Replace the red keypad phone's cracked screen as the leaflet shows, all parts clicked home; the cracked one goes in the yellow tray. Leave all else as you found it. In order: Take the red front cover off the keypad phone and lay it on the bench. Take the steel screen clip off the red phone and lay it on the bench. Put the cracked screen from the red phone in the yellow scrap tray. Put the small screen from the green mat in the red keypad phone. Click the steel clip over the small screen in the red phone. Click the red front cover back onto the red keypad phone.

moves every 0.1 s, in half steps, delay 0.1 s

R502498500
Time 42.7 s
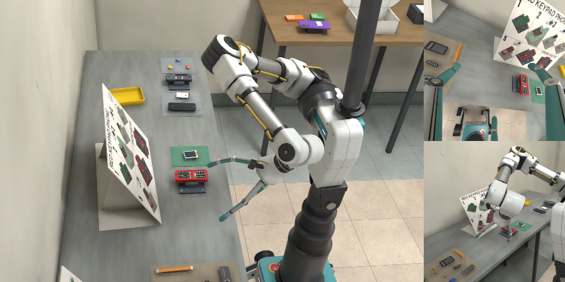C540 R531773521437576515517495598175t500404700i583548700m417548700e522689573

Rt500506500i495497500m505497500
R500500502501498498500t500512500i490494500m510494500e502488510
R498502509502494493500t500512500i490494500m510494500e502478524
R492504518505488486500t500511500i491495500m509495500e499468546
R487506530507482478500t500511500i490495500m510495500e489472571
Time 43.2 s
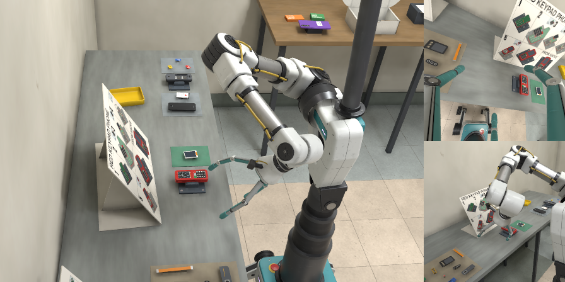C540 R531774522438577515516494599156t500416700i573542700m427542700e523688574

R480510544509476471500t500511500i491495500m509495500e475484597
R474514554510472467500t500511500i491495500m509495500
R469518566510470467500t500504501
R467522572510470465500t500517500i478487500m522487500
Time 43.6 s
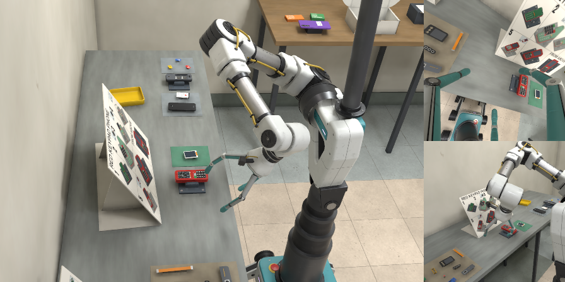C540 R529776528448584512502487599128t500430700i562536700m438536700e519684588

R464524577508468465500t500502500i498499500m502499500
R463528583508468465500t500511499i488493500m512493500
R460530588506466467500t500493499i509505499m491505499
R459530591504466468500i507504499m493504499e489584662
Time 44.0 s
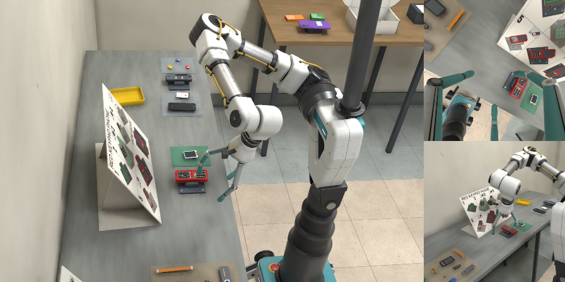C540 R523781541464593508480484597105t500440700i551529700m449529700e512693613

R455532594502466467500t500492500
R454534596500466467500
R453534600498466468500
R458532595497466472500
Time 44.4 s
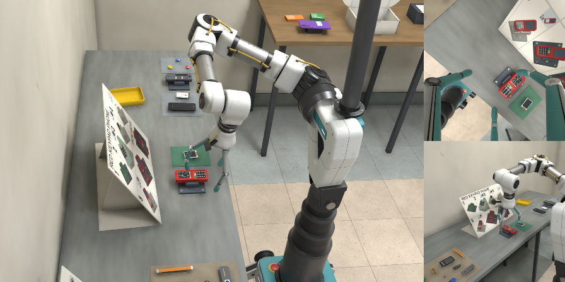C540 R517787557482598504459489590119t500434700i557533699m443533699e511707640

R463530583498470476500
R472522563499478482500
R483514537499486488500
R492506518
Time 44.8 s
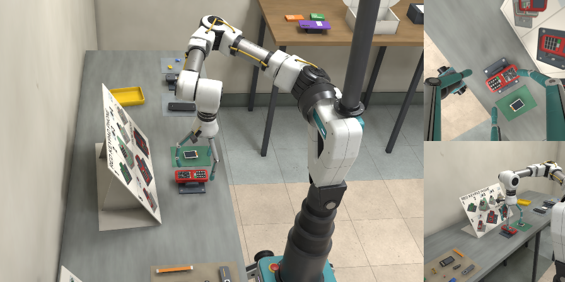C540 R511792571497600500442499582120t500433700i557533699m443533699e518718659

hold
hold
hold
hold
hold
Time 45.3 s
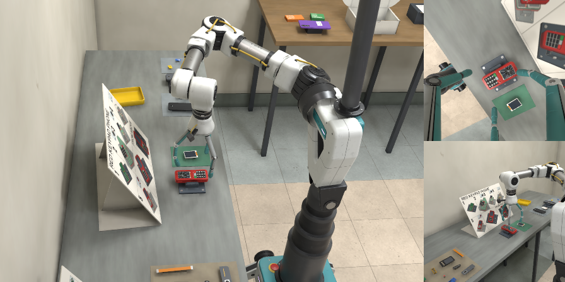C540 R510793574500600499440500580120t500433700i557533699m443533699e519719662

R503496497
hold
hold
R503496497
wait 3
Rt500515500i510505500m513492500
Rt500523500m520488500
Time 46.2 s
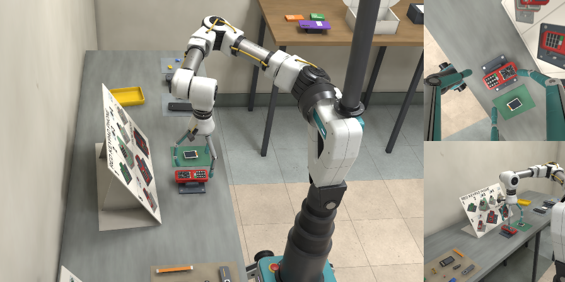C540 R510793574500600500440500580119t500434700i558533699m443533699e519719662

Rt500520500i509505500
Ri507505500
Ri507504500
hold
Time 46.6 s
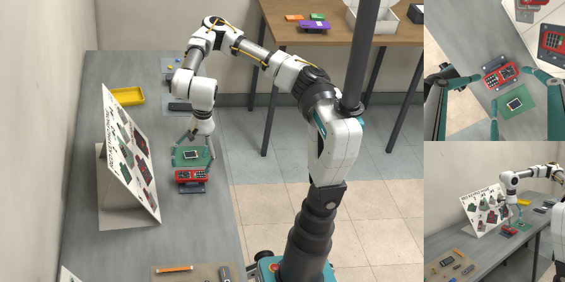C540 R510793574500600500440500580099t500457700i571541700m462522699e519719662

Rm501500500
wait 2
R501502498
R501510498e502498501
R500526498e500510502
R500542498e500514500
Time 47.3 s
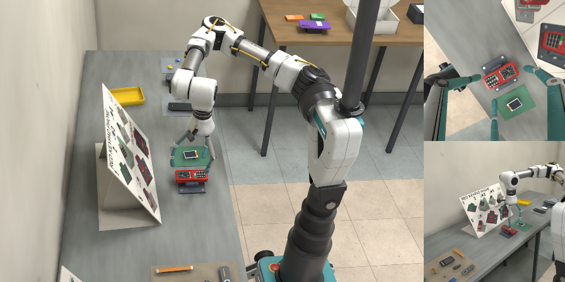C540 R510794574500600500440500580100t500458700i574542700m463522699e519719662

R500550498502500500500e496524501
R500550498
R500542498
R502532500
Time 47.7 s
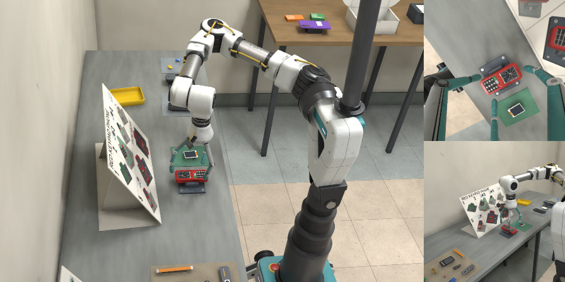C540 R509802574500600500440500580100t500458700i574542700m463522699e518722661

R504520499
R504512499
R501504498
hold
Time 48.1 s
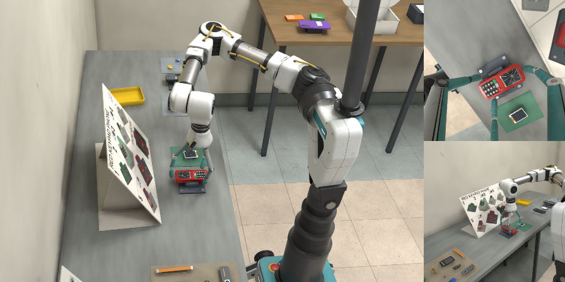C540 R509806574500600500440500580100t500458700i574542700m463522699e517724661

hold
Rt500514499i492495500m510494500
Rt500515500i491495500m513492500
Rt500514500i491495500m513492500
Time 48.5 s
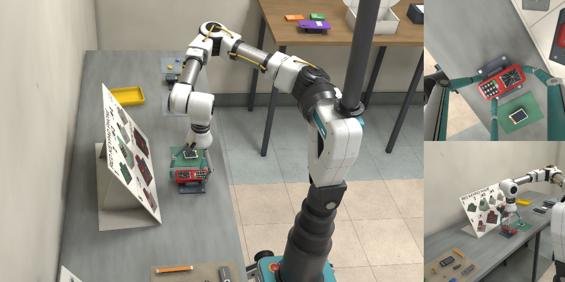C540 R509807574500600500440500580087t500466699i569539700m468518699e517724661

Rt500513500i489494500m513492500
Rt500514499i487493501m513491499
Rt500514498
Rm513490498
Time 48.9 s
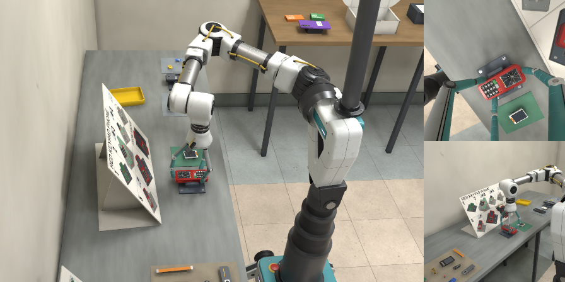C540 R509806573501600500440500580082t500471701i567539699m471518702e517724661

Rt500513498
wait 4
R504498499
R504494499
R504488499
R504476499
R503466497
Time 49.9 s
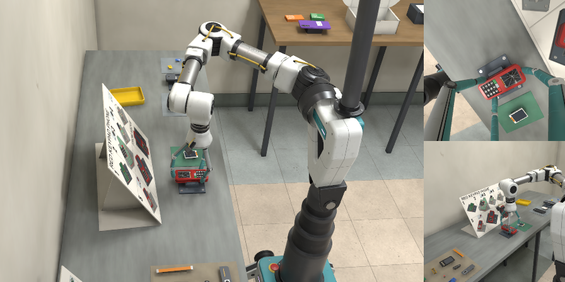C540 R509806573501600500440500580081t500471702i567539698m471519702e517724661

R501466498
R501474498
R501484498
hold
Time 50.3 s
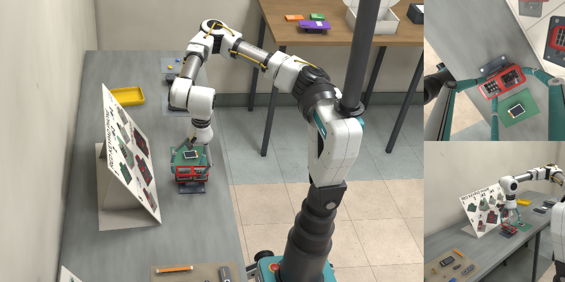C540 R509801573500600500440500580081t500472702i567539698m470519702e518722661

hold
hold
R502498493
R502498485
R502498460
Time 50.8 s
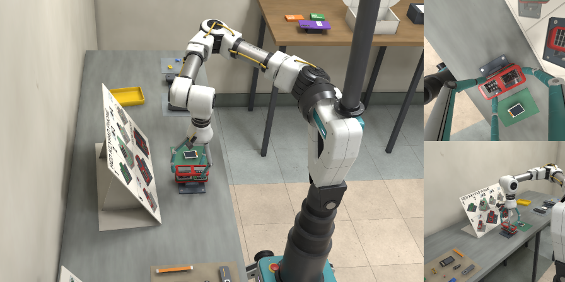C540 R509800573500600500440500580081t500472702i567539698m470519702e518722661

R501498432
R502498401e457492410
R503498380e453490388
R502498368500500498500
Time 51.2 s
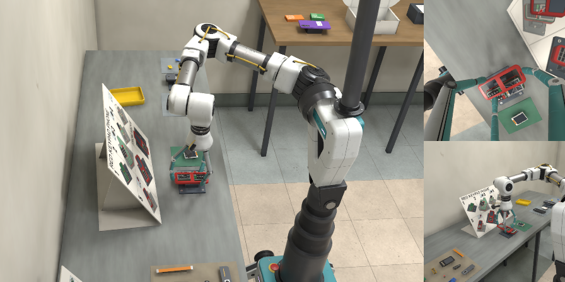C540 R509800561500600501440500580081t500472702i567539698m470519702e513721651

R503498363
R503500363500500498500
R504506367
R503520373
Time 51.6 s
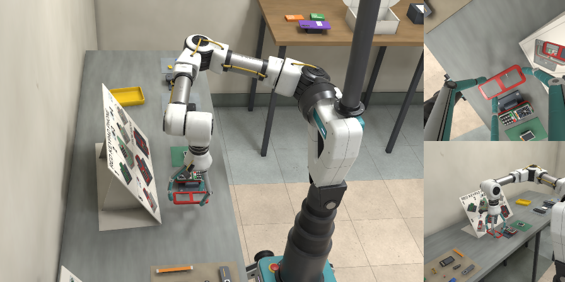C540 R509800539502600501440500580081t500472702i567539698m470519702e506721629

R502536386
R501548407
R501552432498500500500e498528436
R502546460
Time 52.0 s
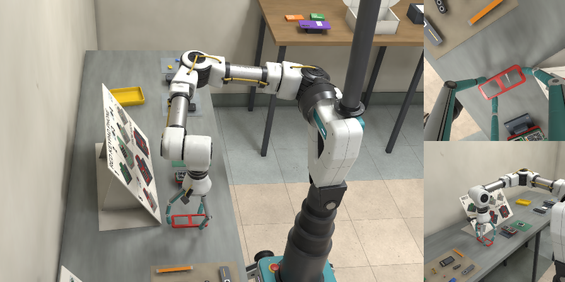C540 R509807520502600501440500580081t500472702i567539698m470519702e503724609

R501536479
R502522491
hold
hold
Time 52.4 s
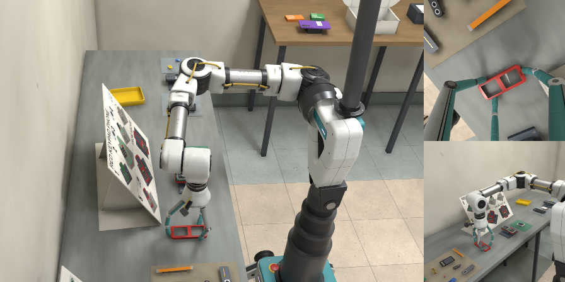C540 R509813516502600501440501580081t500472702i567539698m470519702e503727604

hold
Rt500506499i494496501m507495499
R502498500t500501500i500500501m500500501
R502494500t500499500i501500500m499501500
R502488500t500499500i501501500m498501500
R502474500t500498500i501501500
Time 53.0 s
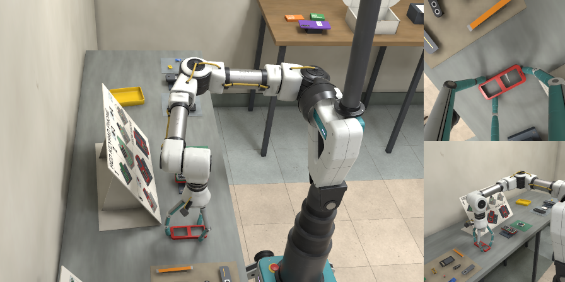C540 R509813517502600501440501580085t500470702i569540699m469520703e503727604

R504458499t500497500i502501500m498501500
R504442499t500490498i506503500m492504498
R503434497t500482498i509505501m485507498
R501440498t500476498i512506501m483508498
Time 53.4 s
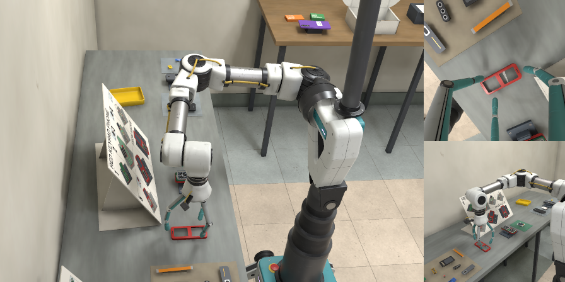C540 R509806517502600500440501580098t500462701i574543699m463523702e503725604

R501458498t500478499m484508499
R501476498t500481499m486508499
Rt500484500m486508499
Rt500484500m486508499
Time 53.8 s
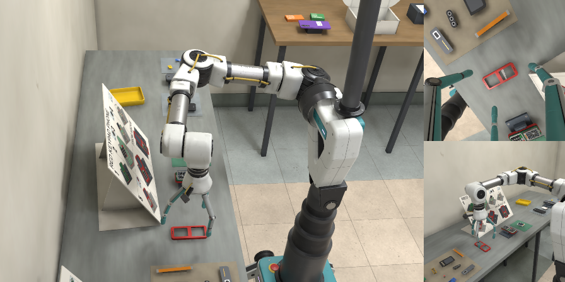C540 R509799516502600500440501580141t500433699i584548700m442534700e504721605

R502498500502500500500t500484500m486508500
R502498500t500488500m489506500
hold
hold
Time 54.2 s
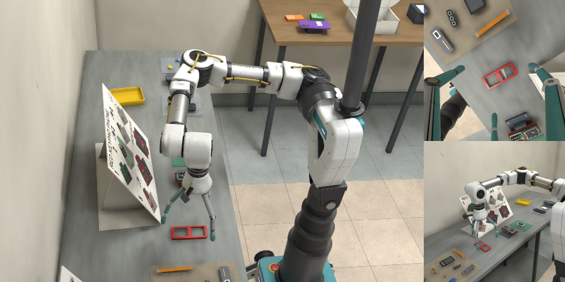C540 R509799517502600501440501580167t500413700i584548700m425544700e504720604

Rm499500500
Rt500497500m498501500
Rt500494500m495503500
Rt500493500m494504500
Rt500495500m495503500
hold
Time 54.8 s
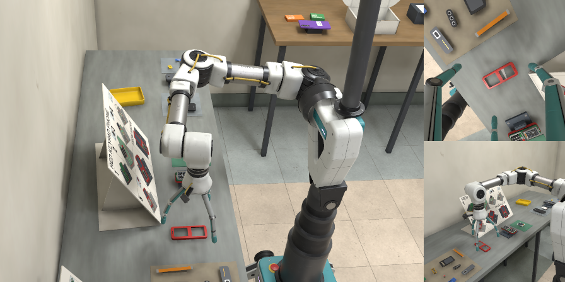C540 R509799517502600501440500580175t500404700i584548700m417548699e504720604

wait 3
R502498501t500506500i495497500m505497500
R501498506t500511500i490494500m510494500
R499500521t500511500i490494500m510494500
R495500536t500511500i490495500m510494500
R491502556t500511500i490495500m510494500
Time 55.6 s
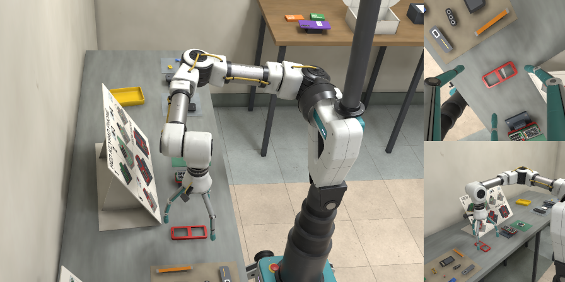C540 R509799518502600501440500580158t500415700i574542700m426543700e504720606

R488502569t500511500i490495500m510494500
R488502575t500511500i491494500m510494500
R486502578500500500500t500511500i491494500m510494500
R487502580t500511500i490494500m510494500e510496582
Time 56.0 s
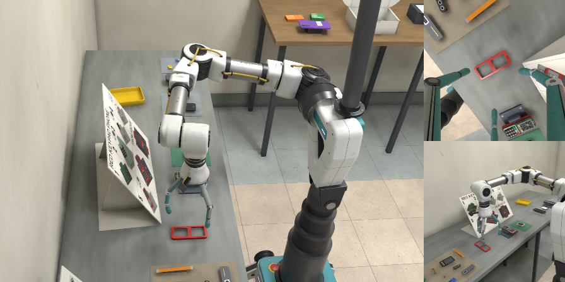C540 R507799529502600501440501580128t500429700i561536700m439535700e504721617

R487502580500500502500t500511500i490495500m510494500e513498583
R487502580t500511500i490494500m510494500e515500585
R486502578500500502500t500511500i490494500m510494500
R485502578t500511500i490494500m510494500
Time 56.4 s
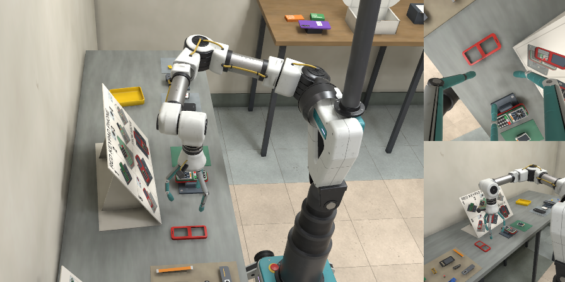C540 R504800542502600500440501580098t500445700i549528700m452527700e506721630

R486500578t500512493i490494495m510494491
R487502580t500512482i490494484m511494481
R487502580500500500500t500512472i490494474m510494470
R486504578t500506488i495497492m502499498
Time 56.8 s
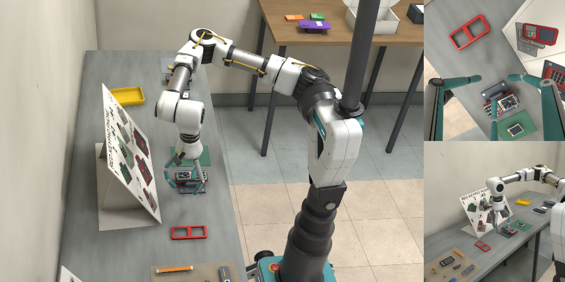C540 R501801556501600500440500580063t500462691i534519693m468518689e509722644

R487504573500500502500t500504499i495497498m504498499
R491510562t500502493i498499490m502499492e529508557
R493518547t500501497i498499497m502499495e524506546
R497528528t500503498i497499500m502499499
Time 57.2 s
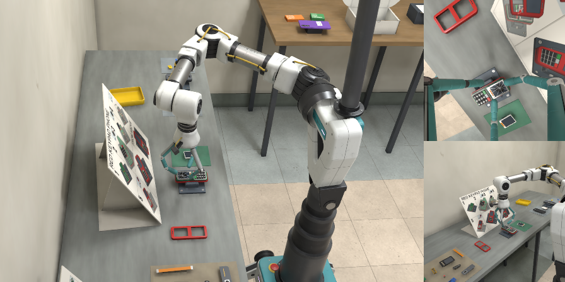C540 R499802569500600500440500580046t500470675i525514677m475514676e515723656

R499536513t500499500i502501500m498501500
R501540504t500502497i498499495m502499496
R502538500t500504496i496497494m504498495
R502532500t500499496i502501495m499501495
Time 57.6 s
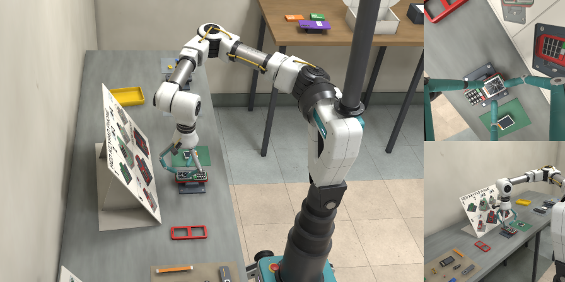C540 R498808573500600500440500580046t500471672i525515674m475515673e516725659

R501524498t500498500i502501500m499501500
R501516498t500499498i502501497m498501498
R503508497t500499499i501501498m498501499
hold
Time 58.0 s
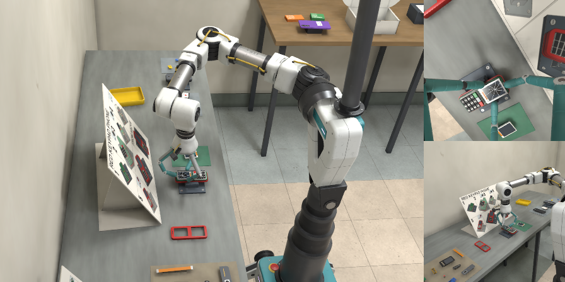C540 R498813573500600500440500580045t500471669i525514670m475515670e516728658

hold
R502498500
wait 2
Rt500505500i496498500m504497500
hold
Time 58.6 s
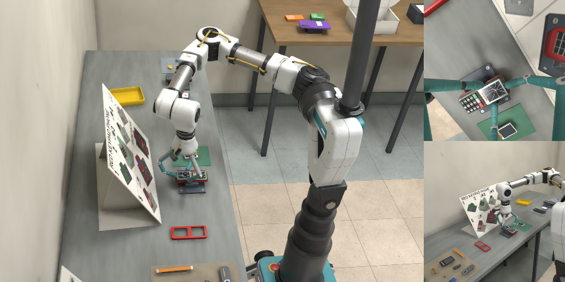C540 R498813573500600500440500580048t500470668i526515668m474515668e516728658

Rt500505500
Rt500499499i495497499m500500499
Rt500502499i497498498m504498498
Rt500505497i495497497m507496496
Rt500505498i496498498m506496497
R503498497i496497498
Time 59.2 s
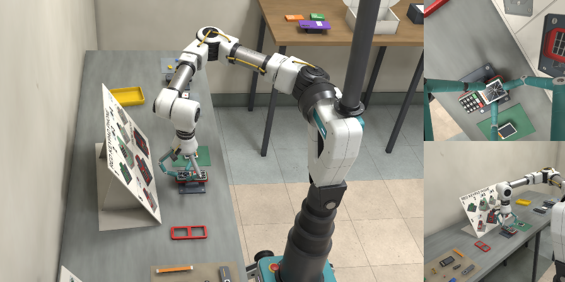C540 R498813573500600500440500580039t500475667i522513667m476514668e516728658

R503494497t500505499i495497498m507496497
R503490497t500505498i494496497m508495496
R503480497
R504468499
R502466500
R502472500
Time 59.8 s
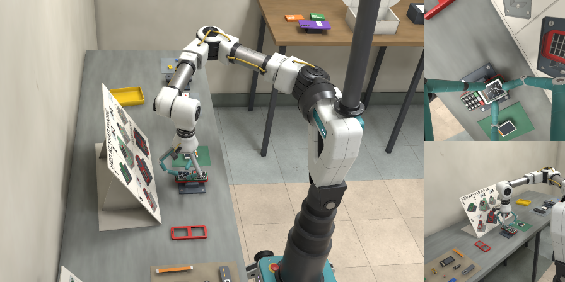C540 R498811573500600500440500580038t500475667i521512666m478514667e516727659

R501480498
Rt500506497i495498498m506494497
hold
hold
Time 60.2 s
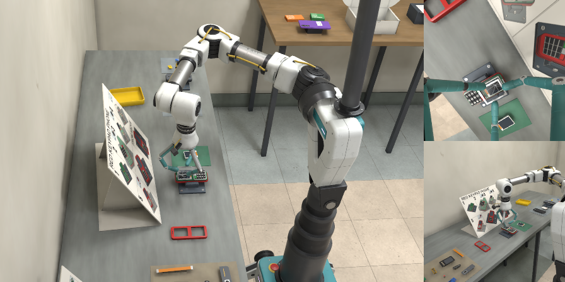C540 R498807573500600500440500580038t500475667i521512666m477514667e516726659

hold
R502498493
R504498484
R507500461498500500500
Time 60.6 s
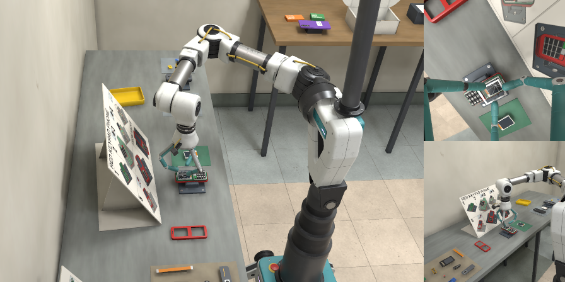C540 R498807572500600500440500580038t500475667i520512666m477514667e516726659

R511500435
R514504410e465498426
R518512390498500499500e461502409
R519528386m506493497
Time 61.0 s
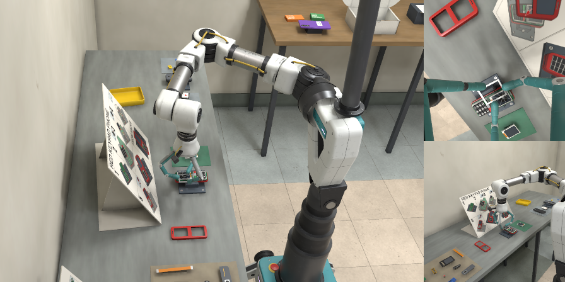C540 R499808561500600499440501580038t500475667i520512666m477514667e512726651

R519544394496500499500
R514554416
R512554439
R507546463
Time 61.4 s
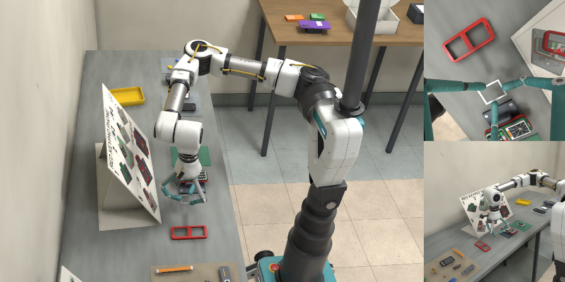C540 R502815544501600498440502580038t500474667i520512666m477514667e506729635

R505534480
R502520491
R501510498
hold
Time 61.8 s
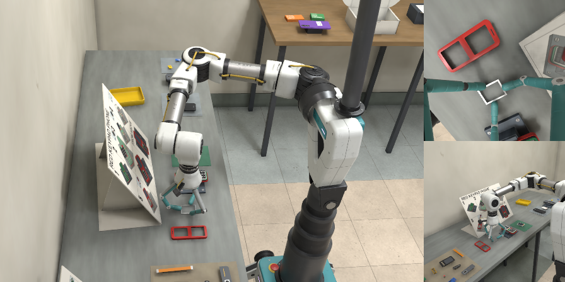C540 R502821541501600498440503580038t500474667i520512666m477514668e505733630

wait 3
Rt500505498i497498499m504494498
R502496500t500502500i499499500m502498500
R502494500t500499500i501500500m499500500
R502492500i501501500m499501500
R501480504t500498500i502502500m498501500
